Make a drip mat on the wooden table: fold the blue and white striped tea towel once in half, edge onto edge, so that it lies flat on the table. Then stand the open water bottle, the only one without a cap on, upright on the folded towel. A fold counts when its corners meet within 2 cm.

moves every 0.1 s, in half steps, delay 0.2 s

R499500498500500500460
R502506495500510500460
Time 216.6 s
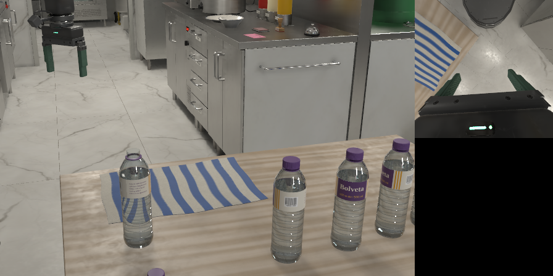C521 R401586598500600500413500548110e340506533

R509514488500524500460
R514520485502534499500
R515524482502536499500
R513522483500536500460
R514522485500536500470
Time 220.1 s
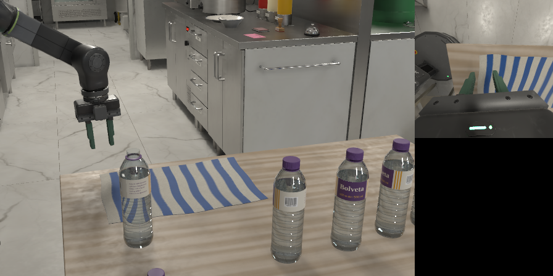C521 R429631569504600501594495533039e362512540

R499550496500502500500
R499522498
hold
hold
hold
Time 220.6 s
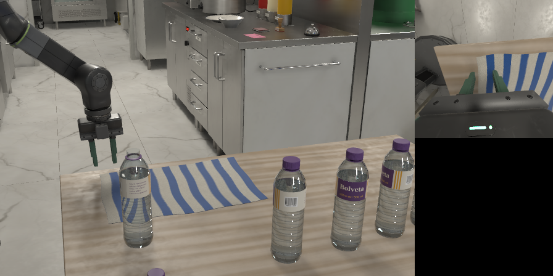C521 R429641568505600501595495529039e368515544

hold
hold
R496496499
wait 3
R498516501
R499534503
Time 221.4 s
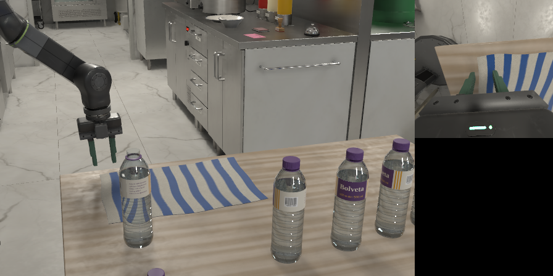C521 R429641568505600501595495529039e367515544

R499540503
R500534500
R500526500
R497520499
R497514499
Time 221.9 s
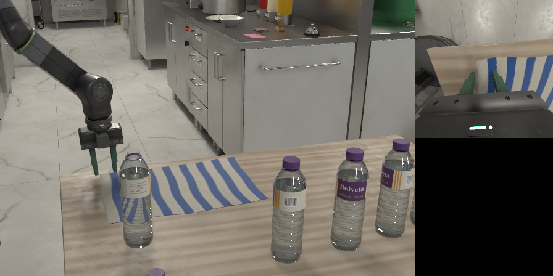C521 R429650568504600501595495530039e373519548

R497510499
hold
hold
R505500502
R512500504
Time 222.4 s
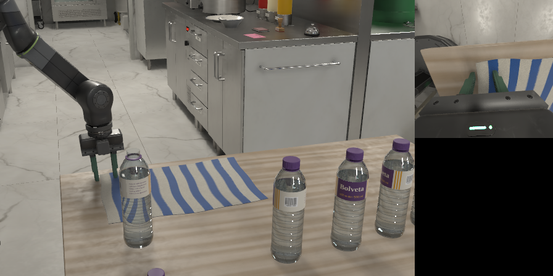C521 R429653568504600501595495530039e374520549

R515494505
R514490503
R514486503
R512484504
R507488502
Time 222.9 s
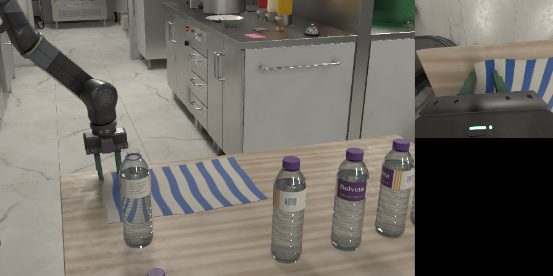C521 R432651569504600501595495529039e375520549

hold
hold
hold
R498500501500498500460
hold
hold
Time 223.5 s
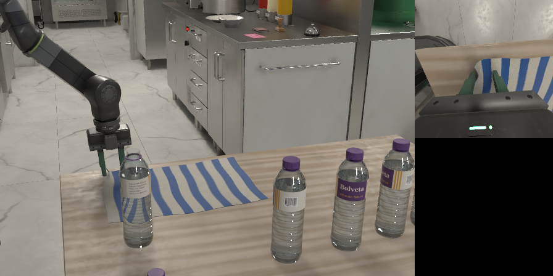C521 R434650570504600501595495530039e375520549

hold
R497498499
hold
hold
hold
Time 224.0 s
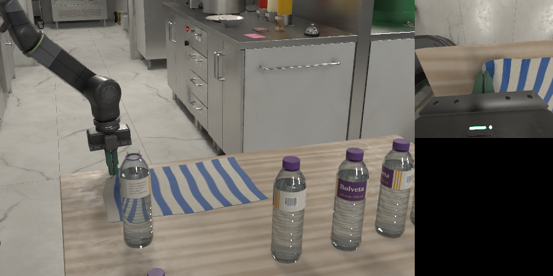C521 R434650570504600501595495530001e375520549

R505474490501494502500
R513448478499488503500
R523428468498484505500
R530420464498480507500
R542418462498478505500
R553420464498480501500
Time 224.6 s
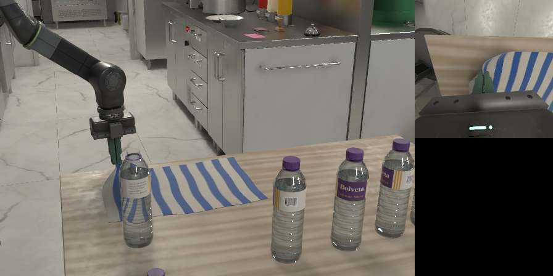C521 R439635564501600501591499542001e372516542

R566426470500480500500
R575434479500480500500
R589452498
R596468519497496499500
R598488535
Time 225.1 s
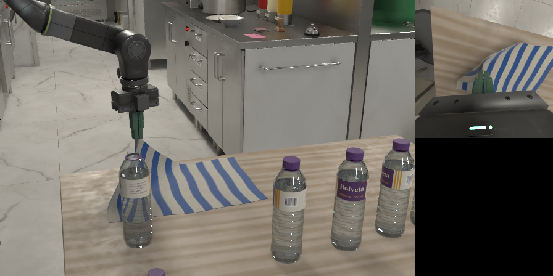C521 R459616557500600500583500556001e378518538

R597502544
R592514550501502497500
R589522553503504497500
R585530554502504495500
R582538556502506495500
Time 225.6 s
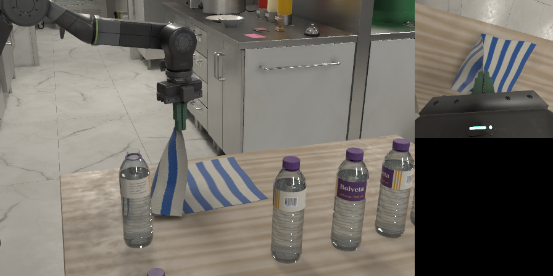C521 R486618570500600500583500556001e399536548

R578540557502506495500
R573544557502506495500
R561550552505512490500
R548556546508518487500
R536550540509518484500
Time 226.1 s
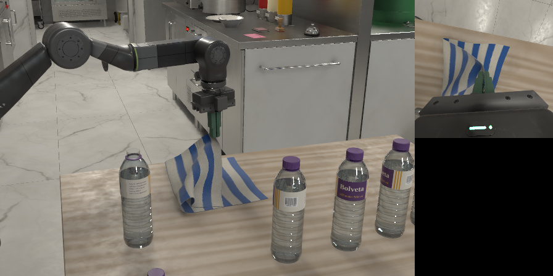C521 R507631585505600502587495549001e415563559

R527544533508516487500
R513524519506510492500
hold
hold
hold
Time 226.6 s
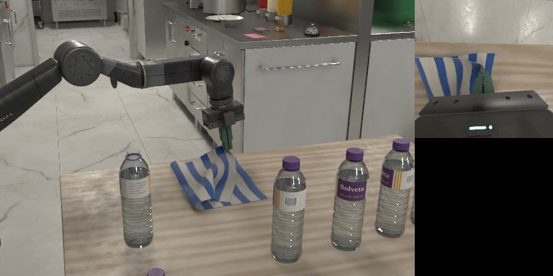C521 R514641592514599506591485538001e417570562

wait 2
R500508506501504497500
R503520514503508497500
R504526516503508497500
R504522516503508497500
R503522514503508497500
